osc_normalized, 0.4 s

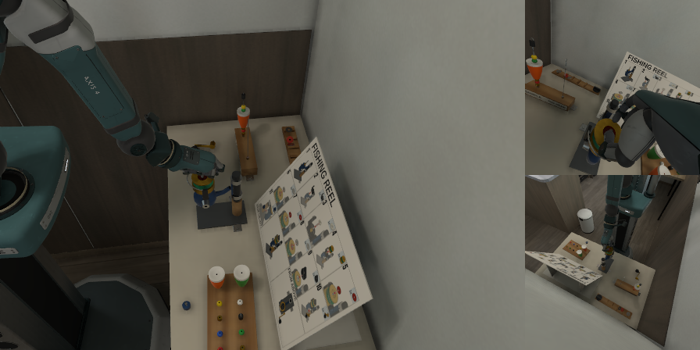R 452 138 189, 1 27 -96, 100 -8 -1, 11, tips 18 30 106, 17 67 108, 7 44 65. Base. Camera 529 -512 973, 7 63 -77, 100 -7 4

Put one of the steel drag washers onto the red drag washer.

[0.215, 0.165, 0.143, -0.010, -0.001, 0.074, 0.65, -0.001, -0.019, 0.000, 0.000, 0.000, 0.000, 0.000, -0.001, 0.043, 0.000, 0.000, 0.000]
